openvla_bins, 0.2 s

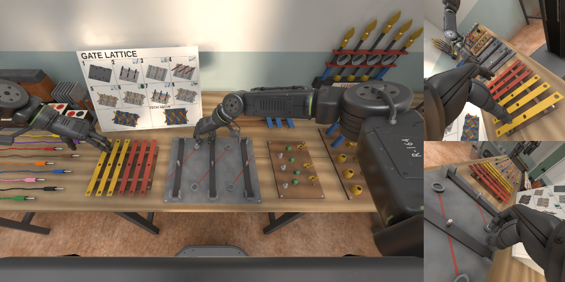R -23 1 654, 0 57 82, -100 0 0, 15, tips 12 26 104, 20 53 105, 5 53 105, -8 34 55, -18 33 50. L -360 20 532, 0 57 82, -100 0 0, 81, tips 13 11 103, 20 -89 104, 5 -90 105, -8 -33 56, -18 -33 50. Base. Head 0 55. Camera 597, 0 -57 -82

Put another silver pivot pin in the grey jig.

164 132 125 128 128 128 49 128 128 128 128 128 128 128 128 128 128 128 128 128 128 128 128 128 128 128 128 128 255 128 128 128 128 128 128 128 128 128 128 128 128 128 128 128 128 128 128 128 128
